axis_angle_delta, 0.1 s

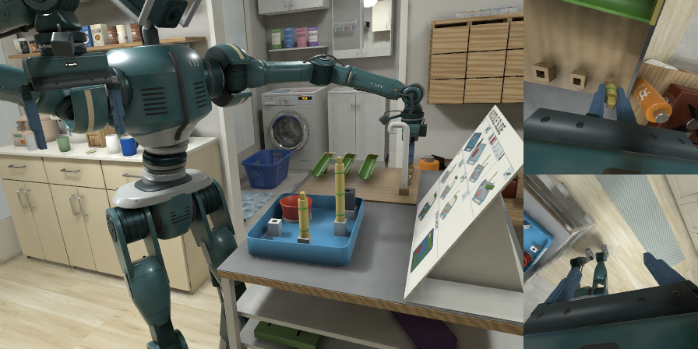R 369 -299 318, 0 0 -100, 0 -100 0, 110. L 389 661 51, -1 0 -100, -44 90 1, 19. Base. Camera 1027 -459 423, -75 59 -31, 64 77 -8

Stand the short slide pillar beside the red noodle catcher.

right position: 0.0 0.0 0.0
left position: 0.0 0.0 0.6; gripper: 0.0
